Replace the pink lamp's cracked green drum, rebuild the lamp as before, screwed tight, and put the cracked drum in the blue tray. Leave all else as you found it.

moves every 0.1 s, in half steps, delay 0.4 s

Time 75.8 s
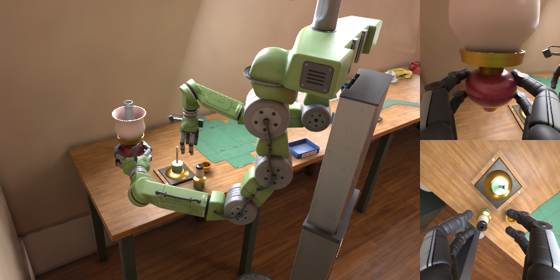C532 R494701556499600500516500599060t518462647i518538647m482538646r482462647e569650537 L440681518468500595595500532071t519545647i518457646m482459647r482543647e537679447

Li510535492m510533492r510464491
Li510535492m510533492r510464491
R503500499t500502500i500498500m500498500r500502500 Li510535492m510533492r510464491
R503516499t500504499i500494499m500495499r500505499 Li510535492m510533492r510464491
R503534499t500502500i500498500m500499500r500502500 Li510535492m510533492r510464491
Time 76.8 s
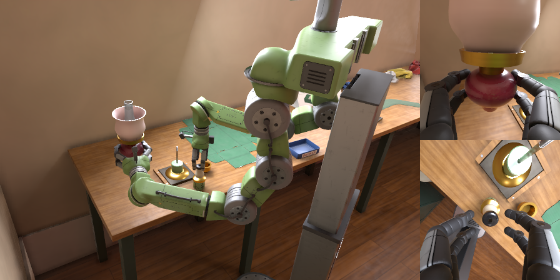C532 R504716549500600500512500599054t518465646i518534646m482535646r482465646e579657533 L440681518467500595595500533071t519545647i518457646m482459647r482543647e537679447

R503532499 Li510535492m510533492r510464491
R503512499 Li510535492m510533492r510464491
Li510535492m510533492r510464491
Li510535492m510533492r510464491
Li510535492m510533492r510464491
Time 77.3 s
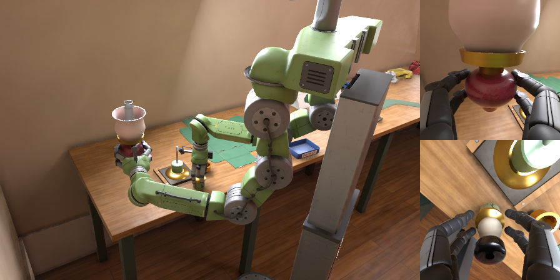C532 R504733549500600500512500599054t518465646i518535646m482536647r482465646e579663533 L440681518467500595595500533071t519545647i518457646m482459647r482543647e537679447

Rt500502500i500498500m500498500r500502500 Li510535492m510533492r510464491
Rt500507500i500493500m500492500r500508500 Li510535492m510533492r510464491
Rt500508500 Li510535492m510533492r510464491
Rt500506499i500491498m500491498r500509498 Li510535492m510533492r510464491
Rt500501500i500499500m500498500r500501500 Li510535492m510533492r510464491
Rt500502500i500497500m500496500r500504500 Li510535492m510533492r510464491
Rt500512497i500484496m500483495r500517495 Li510535492m510533492r510464491
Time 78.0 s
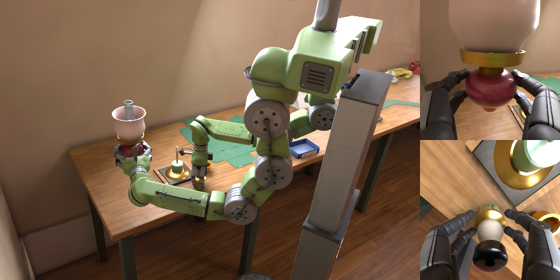C532 R504734549500600500512500599050t518467646i518533646m482533647r482467647e579664533 L440681518467500595595500533071t519545647i518457646m482459647r482543647e537679447

Rt500521493i500471490m500470489r500530489 Li510535492m510533492r510464491
Rt500523491i500467486m500466485r500534486 Li510535492m510533492r510464491
R503492499i500468487m500467486r500532487 Li510535492m510533492r510464491
R503486499 Li510535492m510533492r510464491
R503476499t499521492 Li510535492m510533492r510464491
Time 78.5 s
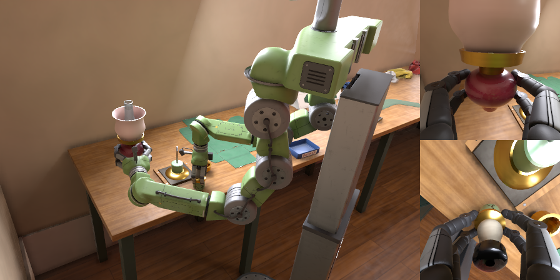C532 R504734549500600500512500599038t518473646i518527646m482527647r482473646e579664533 L440681518467500595595500533071t519545647i518457646m482459647r482543647e537679447

R502466501i500469487 Li510535492m510533492r510464491
R498456504 Li510535492m510533492r510464491
R495450504 Li510535492m510533492r510464491
R490442510500502500500 Li510535492m510533492r510464491
R483436516m500469486 Li510535492m510533492r510464491
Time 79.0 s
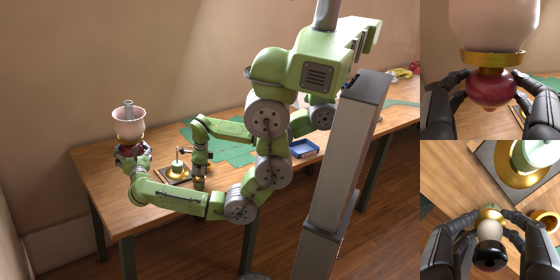C532 R504732549500600500512500599035t519475645i518526646m482525646r482474646e580663533 L440681518467500595595500533071t519545647i518457646m482459647r482543647e537679447

R477434517500504500500 Li510535492m510533492r510464491
R476436519 Li510535492m511533492r510464491
R472438523501504498500 Li510535492m511533492r510464491
R465442527500506500500 Li510535492m511533492r510464491
R458452532500506500500 Li510535492m511533492r510464491
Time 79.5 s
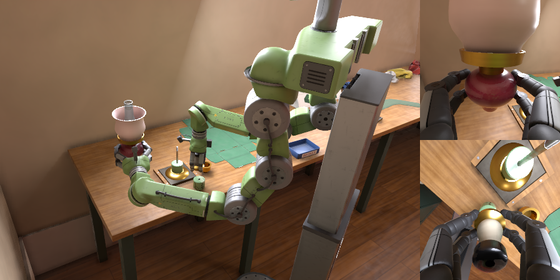C532 R501718551499600500513500599035t519475645i518526646m482525646r482474646e577658534 L440681518467500595595500533071t519545647i518457646m482459647r482543647e537679447

R453464536500506500500 Li510535492m511533492r510464491
R450478539500506500500 Li510535492m511533492r510464491
R449488541500506500500 Li510535492m511533492r510464491
R457498534 Li510535492m511533492r510464491
R472508523501504503500 Li510535492m511533492r510464491
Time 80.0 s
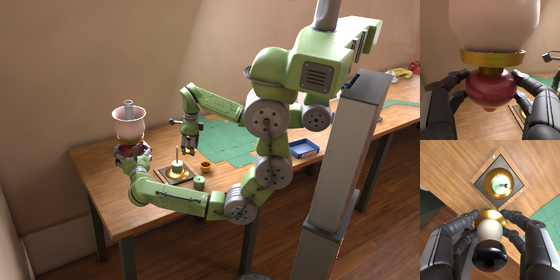C532 R491703558500600500518500598035t519475645i518526646m482525646r482474646e565650538 L440681518467500595595500533071t519545647i518457646m482459647r482543647e537679447

R487514511 Li510535492m511533492r511464491
R499512502 Li510535492m511533492r511464491
R504508500i501469487m501469487r501531487 Li510535492m511533492r511464491
R505508498 Li510535492m511533492r511464491
Li510535492m511533492r511464491
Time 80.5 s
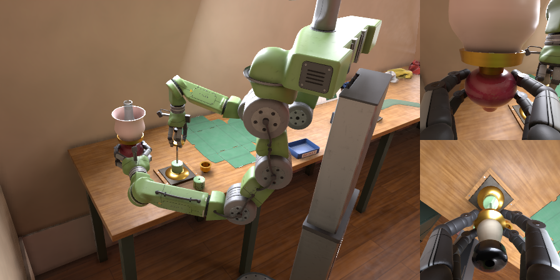C532 R479701568501600500522500597035t519475645i518526646m482525646r482474646e552645544 L440681518467500595595500533071t519545647i518457646m482459647r482543647e537679447

Li510535492m511533492r511464491
Li510535492m511533492r511464491
Li510535492m511533492r511464491
Ri501469487m501469487r501531487 Li510535492m511533492r511464491
Ri501469487m501469487r501531487 Li510535492m511533492r511464491
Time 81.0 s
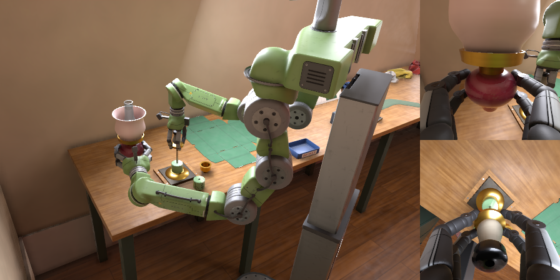C532 R478704568500600500523500597035t519475645i518526646m482525646r482474646e552647544 L440681518467500595595500533071t519545647i518457646m482459647r482543647e537679447

Ri501469487m501469487r501531487 Li510535492m511533492r511464491
R504496500i501469487m501469487r501531487 Li510535492m511533492r511464491
Ri501469487m501469487r501531487 Li510535492m511533492r511464491
Ri501469487m501469487r501531487 Li510535492m511533492r511464491
Ri502469487m502469487r502531487 Li510535492m511533492r511464491
Ri502469487m502469487r502531488 Li510535492m511533492r511464491
Ri502469487m502469487r502531488 Li510535492m511533492r511464491
R504500500i502469487m502469487r502531487 Li510535492m511533492r511464491
R504504500i502469487m502469487r502531487 Li510535492m511533492r511464491
R503506499i502469487m502469487r502531488 Li510535492m511533492r511464491
R503506499i502469487m502469487r502531488 Li510535492m511533492r511464491
R504506500i502469487m502469487r502531488 Li510535492m511533492r511464491
R504508500i502469487m502469487r502531488 Li510535492m511533492r511464491
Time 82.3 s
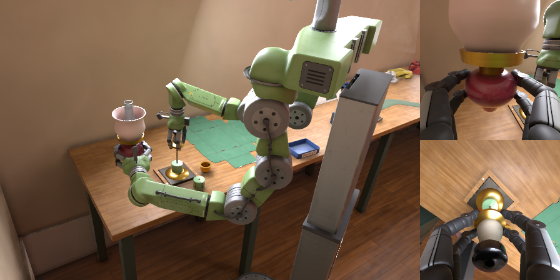C532 R478704568500600500523500597035t519475645i518526646m482525646r482474646e552647544 L440681518467500595595500533071t519545647i518457646m482459647r482543647e537679447

R503508499i502469487m502469487r502531488 Li510535492m511533492r511464491
R503506499i502469487m502469487r502531488 Li510535492m511533492r511464491
R503506499i502469486m502469487r502531487 Li510535492m511533492r511464491
R504506500i502469486m502469487r502531487 Li510535492m511533492r511464491
R504506500i502469487m502469487r502531487 Li510535492m511533492r511464491
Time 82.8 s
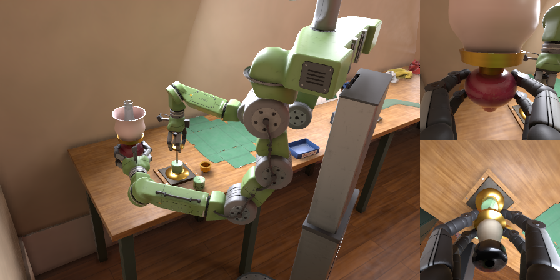C532 R478707568500600500523500597035t519475645i518526646m482525646r482474646e552648544 L440681518467500595595500533071t519545647i518457646m482459647r482543647e537679447

R503506499i502469487m502469487r502531487 Li510535492m511533492r511464491
R503504499i502469487m502469487r502531487 Li510535492m511533492r511464491
R503502499i502469487m502469487r502531487 Li510535492m511533492r511464491
Ri502469487m502469487r502531487 Li510535492m511533492r511464491
Ri502469487m502469487r502531487 Li510535492m511533492r511464491
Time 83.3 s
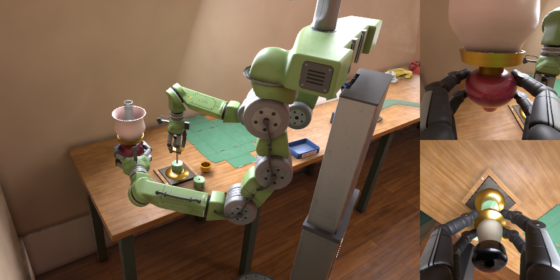C532 R478710568500600500523500597035t519475645i518525645m482525646r482474646e552649544 L440681518467500595595500533071t519545647i518457646m482459647r482543647e537679447

Ri502469487m502469487r502531487 Li510535492m511533492r511464491
Ri502469487m502469487r502531487 Li510535492m511533492r511464491
R504500500i503469487m503469487r503531487 Li510535492m511533492r511464491
R504508500i503469487m503469487r503531487 Li509535492m511533492r511464491
R503516499t498522492i503469487m503469487r503531487 Li509535492m511533492r511464491
R503522499i503469487m503469487r503531487 Li509535492m511533492r511464491
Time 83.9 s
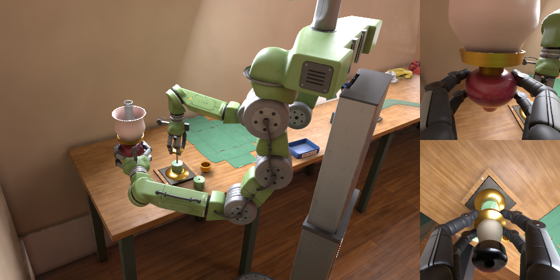C532 R478711568500600500523500597035t519475645i518525645m482525646r482474646e552650544 L440681518467500595595500533071t519545647i518457646m482459647r482543647e537679447

R503528499i503469487m503469487r503531487 Li509535492m511533492r511464491
R504530500i503469487m503469487r503531487 Li509535492m511533492r511464491
R503528499i503469487m503469487r503531487 Li509535492m511533492r511464491
R503528499i503469487m503469487r503531487 Li509535492m511533492r511464491
R504528500i503469487m503469487r503531487 Li509535492m511533492r511464491
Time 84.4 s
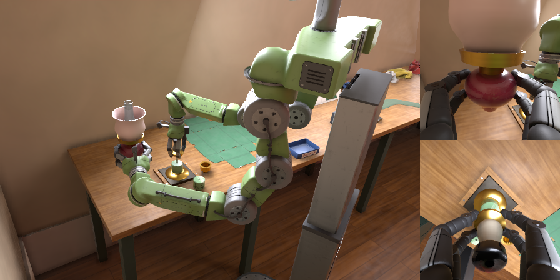C532 R478716568500600500523500597035t519475646i518525645m482525646r482474646e552651544 L440681518467500595595500533071t519545647i518457646m482459647r482543647e537679447

R504526500i503469487m503469487r503531487 Li509535492m511533492r511464491
R503520499i503469487m503469487r503531487 Li509535492m511533492r511464491
R503512499i503469487m503469487r503531487 Li509535492m511533492r511464491
R503504499i503469487m503469487r503531487 Li509535492m511533492r511464491
Ri503469487m503469487r503531487 Li509535492m511533492r511464491
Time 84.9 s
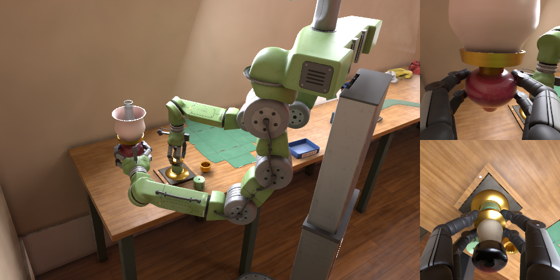C532 R478724568500600500523500597035t519475646i518525645m482525646r482474646e552654544 L440681518467500595595500533071t519545647i518457646m482459647r482543647e537679447

Ri503469487m503469487r503531487 Li509535492m511533492r511464491
Ri503469487m503469487r503531487 Li509535492m511533492r511464491
Ri503469487m503469487r503531487 Li509535492m511533492r511464491
R502498501t499512496i502482494m502482494r502518494 Li509535492m511533492r511464491
Rt500501500i500498500m500498500r500502500 Li509535492m511533492r511464491
R504498500t500499500i500501500m500501500r500499500 Li509535492m511533492r511464491
Rt500499500i500501500m500501500r500499500 Li509535492m511533492r511464491
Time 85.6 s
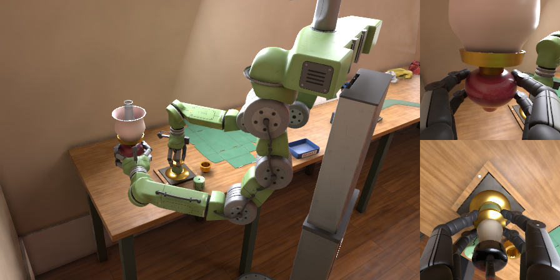C532 R478727568500600500523500597035t519475646i518525645m482525646r482474646e552655544 L440681518467500595595500533071t519545647i518457646m482459647r482543647e537679447

R504488500t500499500i500501500m500501500r500499500 Li509535492m511533492r511464491
R503466499t500498500i500502500m500502500r500498500 Li509535492m511533492r511464491
R503438499t500492500i500508500m500509500r500492500e497472501 Li509535492m511533492r511464491e497502501
R503416499t500491500i500509500m500510500r500491500 Li509535492m511533492r511464491
R506402501 Li509535492m511533492r511464491
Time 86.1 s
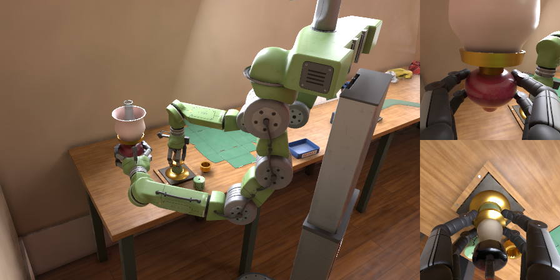C532 R478727568500600500523500597040t519472646i518528646m482528646r482472646e552655544 L440681518467500595595500533071t519545647i518457646m482459647r482543647e537679447

R514400503 Li509535492m511533492r511464491
R536418508499506497500m500501500 Li509535492m511533492r512464491
R576460520499512497500 Li509535492m511533492r512464491
R602506529500516500500 Li509535492m511533492r512464491
R603546528500516500500 Li509535492m511533492r512464491
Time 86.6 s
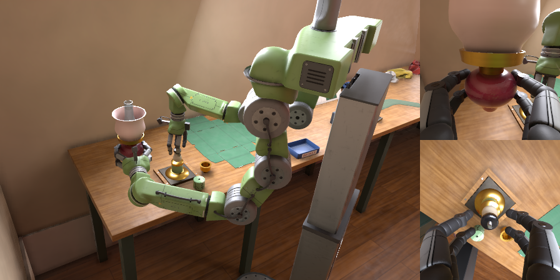C532 R479707568499600500523500597058t519463646i518537646m482537646r482463646e553649544 L440681518468500595595500532071t519545647i518457646m482459647r482543647e537679447

R590576523499514497500 Li509535492m511533492r512464491
R569596519499512497500 Li509535492m511533492r512464491
R552596514501510498500i500501501 Li509535492m511533492r512464491
R538578509501506498500 Li509535492m511533492r512464491
R527552505500504500500 Li509535492m511533492r512464491
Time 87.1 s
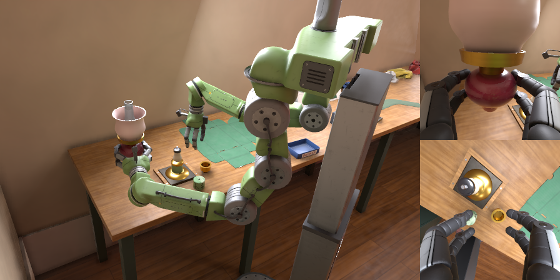C532 R499706574499600500534500594059t519462646i518537646m482538646r482462646e568651542 L440681518468500595595500532071t519545647i518457646m482459647r482543647e537679447

R514522503 Li509535492m511533492r512464491
Li509535492m511533492r512464491
Li509535492m511533492r512464491
Li509535492m511533492r512464491
R501498498 Li509535492m511533492r512464491
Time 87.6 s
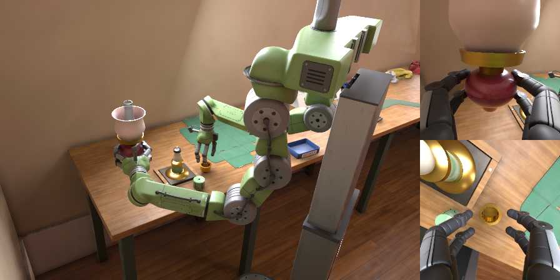C532 R510726577500600500540500591060t519462646i518538647m482538646r482462646e578660540 L440681518468500595595500532071t519545647i518457646m482459647r482543647e537679447

Li509535492m511533492r512464491
R501498498 Li509535492m511533492r512464491
R501498498 Li509535492m511533492r512464491
Li509535492m511533492r512464491
Li509535492m511533492r512464491
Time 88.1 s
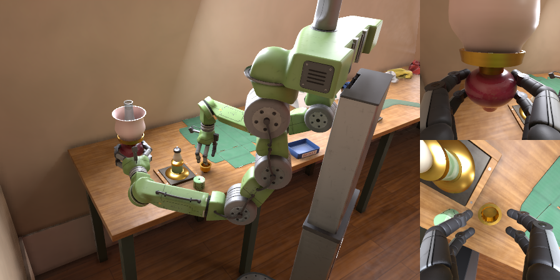C532 R510726577500600500540500591060t519462646i518538647m482538646r482462646e578661540 L440681518467500595595500533071t519545647i518457646m482459647r482543647e537679447

Li509535492m511533492r512464491
R502500501t500502501i500498500m500498501r500502501 Li509535492m511533492r512464491
R502512501t500504500i500494499m500495500r500505500 Li509535492m511533492r512464491
R503528499t500501500i500498500m500499500r500501500 Li509535492m511533492r512464491
R503544499i500499500m500499500r500501500 Li509535492m511533492r512464491
R503552499t500499500m500501500r500499500 Li509535492m511533492r512464491
R504542500 Li509535492m511533492r512464491
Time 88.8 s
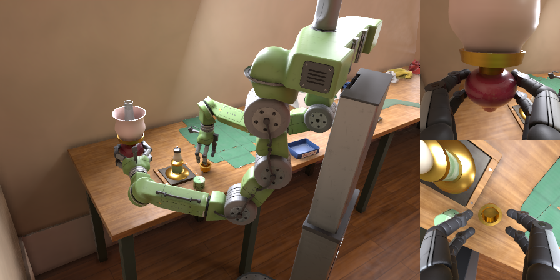C532 R510727577500600500540500591058t519463646i518537647m482537647r482463647e578661540 L440681518467500595595500533071t519545647i518457646m482459647r482543647e537679447

R503524499 Li509535492m511533492r512464491
R503510499 Li509535492m511533492r512464491
Li509535492m511533492r512464491
Li509535492m511533492r512464491
Li509535492m511533492r512464491
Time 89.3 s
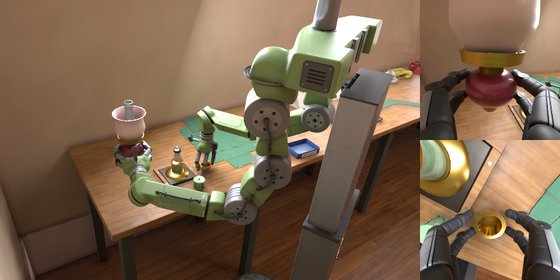C532 R510738577500600500540500591055t519464646i518535647m482536647r482464646e577664540 L440681518467500595595500533071t519545647i518457646m482459647r482543647e537679447

Li509535492m511533492r512464491
Li509535492m511533492r512464491
Li509535492m511533492r512464491
R504498500 Li509535492m511533492r512464491
Li509535492m511533492r512464491
Li509535492m511533492r512464491
Li509535492m511533492r512464491
Li509535492m511533492r512464491
Rt500505500i500495500m500495500r500505500 Li509535492m511533492r512464491
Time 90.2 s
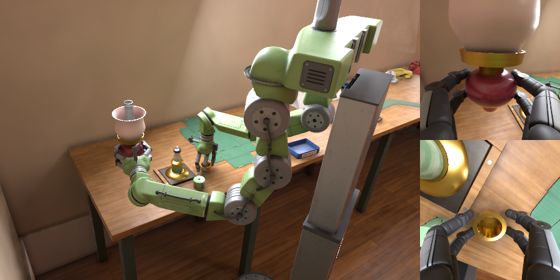C532 R510739577500600500540500591055t519464646i518535647m482536647r482464646e577665540 L440681518467500595595500533071t519545647i518457646m482459647r482543647e537679447

Rt500510500i500489500m500489500r500510500 Li509535492m511533492r512464491
Rt500512500i500488500m500488500r500512500 Li509535492m511533492r512464491
Ri500493500m500492500r500508500 Li509535492m511533492r512464491
Rt500506499i500491498m500491498r500509498 Li509535492m511533492r512464491
Rt500513496i500480493m500480493r500520493 Li509535492m511533492r512464491
Rt500521492i500469486m500469486r500530487 Li509535492m511533492r512464491
Ri500471487m500471487 Li509535492m511533492r512464491
R502488501t499514495i500479492m500480492r500521492 Li509535492m511533492r512464491
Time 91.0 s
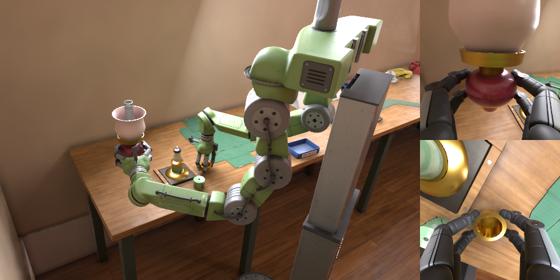C532 R510739577500600500540500591033t519475646i518525647m482525647r482475647e578665540 L440681518467500595595500533071t519545647i518457646m482459647r482543647e537679447

R503468499500498500500 Li509535492m511533492r512464491
R499444497500496500500 Li509535492m511533492r512464491
R495422497500492500500 Li509535492m511533492r512464491
R487410495500490500500t499516493i500476490m500476490r500525490 Li509535492m511533492r512464491
R477410492500488500500t499519492i500473488m500473488r500528488 Li509535492m511533492r512464491
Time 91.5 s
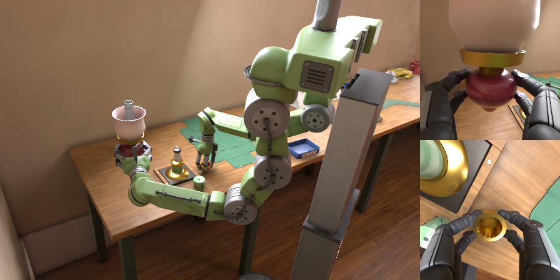C532 R510738577500600500540500591028t519478646i518522646m482522646r482477646e578664540 L440681518467500595595500533071t519545647i518457646m482459647r482543647e537679447

R467410489500486500500t499521491i500470486m500470486r500531486 Li509535492m511533492r512464491
R463412489500486500500 Li509535492m511533492r512464491
R456418485500484500500 Li509535492m511533492r512464491
R446426483498482499500 Li509535492m511533492r512464491
R434444479498480499500 Li509535492m511533492r512464491
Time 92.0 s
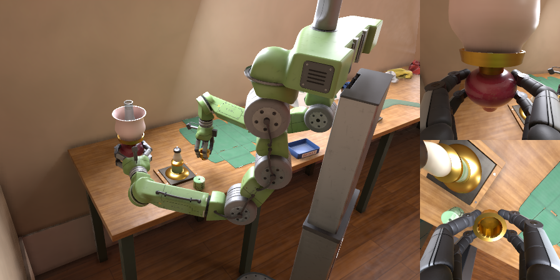C532 R507718576500600500533500594028t519478646i518522646m482522646r482477646e576658540 L440681518468500595595500532071t519545647i518457646m482459647r482543647e537679447

R422470477500480500500 Li509535492m511533492r512464491
R424490477500480500500 Li509535492m511533492r512464491
R436498480499484502500 Li509535492m511533492r512464491
R459500487501490503500 Li509535492m511533492r512464491
R485500494 Li509535492m511533492r512464491
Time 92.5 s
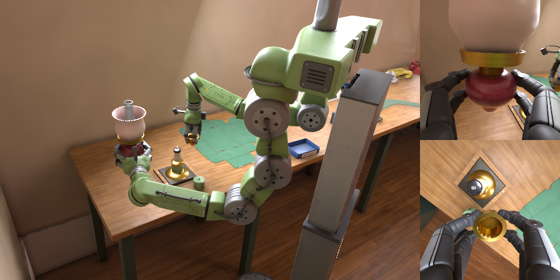C532 R493698572500600500517500598028t519478645i518522646m482522645r482478645e564647543 L440681518467500595595500533071t519545647i518457646m482459647r482543647e537679447

Li509535492m511533492r512464491
Li509535492m511533492r512464491
Li509535492m511533492r512464491
Li509535492m511533492r512464491
Li509535492m511533492r512464491
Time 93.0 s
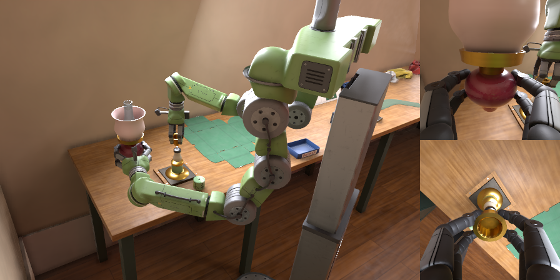C532 R478698568501600500505500600028t519478645i518522646m482522645r482478645e551643544 L440681518467500595595500533071t519545647i518457646m482459647r482543647e537679447

Li509535492m511533492r512464491
R503498499 Li509535492m511533492r512464491
R504498500 Li509535492m511533492r512464491
R504498500 Li509535492m511533492r512464491
Li509535492m511533492r512464491
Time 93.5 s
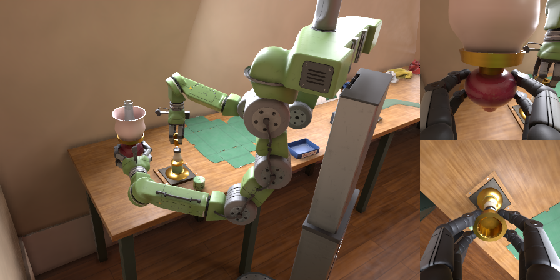C532 R478698568500600500505500600028t519478645i518522646m482522645r482478645e551643544 L440681518467500595595500533071t519545647i518457646m482459647r482543647e537679447

Li509535492m511533492r512464491
R503500499 Li509535492m511533492r512464491
R504502500 Li509535492m511533492r512464491
R504504500500498500500 Li509535492m511533492r512464491
R504504500500496500500 Li509535492m511533492r512464491
R504506500500496500500 Li509535492m511533492r512464491
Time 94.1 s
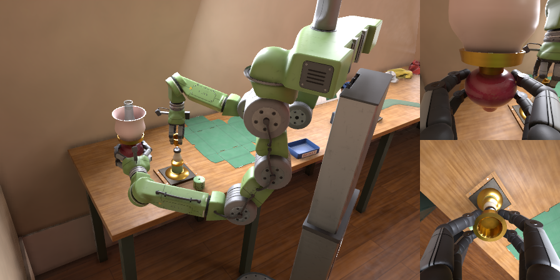C532 R478698568500600500505500600028t519478645i518522646m482522645r482478645e551643544 L440681518467500595595500533071t519545647i518457646m482459647r482543647e537679447

R504506500500496500500 Li509535492m511533492r512464491
R504506500500494500500 Li509535492m511533492r512464491
R503506499499494502500 Li509535492m511533492r512464491
R503506499499496502500 Li509535492m511533492r512464491
R504504500502496501500 Li509535492m511533492r512464491
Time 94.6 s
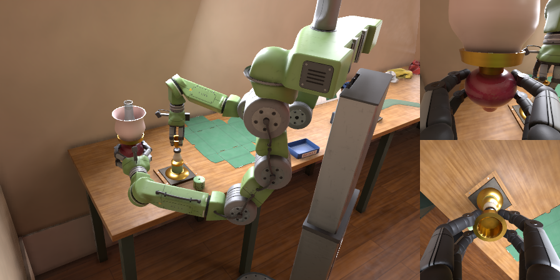C532 R478700568501600500503500600028t519478645i518522646m482522645r482478645e552644544 L440681518467500595595500533071t519545647i518457646m482459647r482543647e537679447

Li509535492m511533492r512464491
R504498500500500500500 Li509535492m511533492r512464491
Li509535492m511533492r512464491
Li509535492m511533492r512464491
R504498500500504500500 Li509535492m511533492r512464491
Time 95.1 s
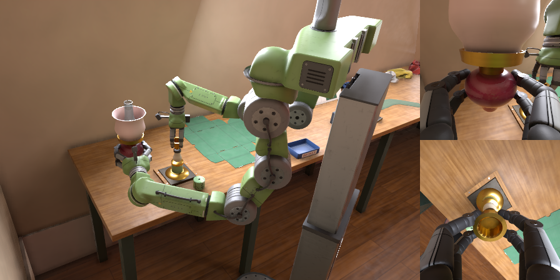C532 R478702568500600500498500600028t519478645i518522646m482522645r482478645e552645544 L440681518467500595595500533071t519545647i518457646m482459647r482543647e537679447

R504498500500542500500 Li509535492m511533492r512464491
R504498500500586500500 Li509535492m511533492r512464491
R504498500500608500500 Li509535492m511533492r512464491
R504498500500612500500 Li509535492m511533492r512464491
R503498499500612500500 Li509535492m511533492r512464491
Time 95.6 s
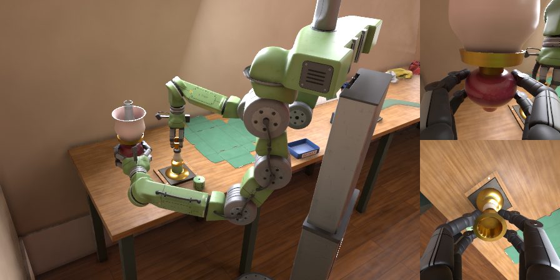C532 R478702568500600500504500600028t519478645i518522646m482522645r482478645e552645544 L440681518467500595595500533071t519545647i518457646m482459647r482543647e537679447

R503498499500612500500 Li509535492m511533492r512464491
R503498499500612500500 Li509535492m511533492r512464491
R503498499500612500500 Li509535492m511533492r512464491
R503498499500612500500 Li509535492m511533492r512464491
R503498499500612500500 Li509535492m511533492r512464491
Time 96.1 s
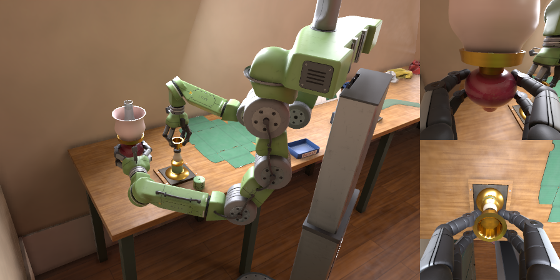C532 R478702568500600500587500550028t519478645i518522646m482522645r482478645e551649544 L440681518467500595595500533071t519545647i518457646m482459647r482543647e537679447

R503498499500612500500 Li509535492m511533492r512464491
R503498499500612500500 Li509535492m511533492r512464491
R503498499500612500500 Li509535492m511533492r512464491
R503498499500612500500 Li509535492m511533492r512464491
R503498499500612500500 Li509535492m511533492r512464491
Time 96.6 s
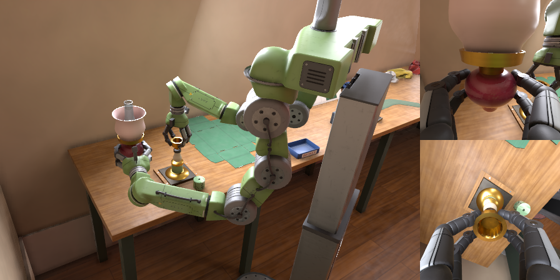C532 R478702568500600500586500448028t519478645i518522646m482522645r482478645e551654544 L440681518467500595595500533071t519545647i518457646m482459647r482543647e537679447

R503498499500612500500 Li509535492m511533492r512464491
R503498499500612500500 Li509535492m511533492r512464491
R503498499500612500500 Li509535492m511533492r512464491
R504498500499612502500 Li509535492m511533492r512464491
R504498500499612502500 Li509535492m511533492r512464491
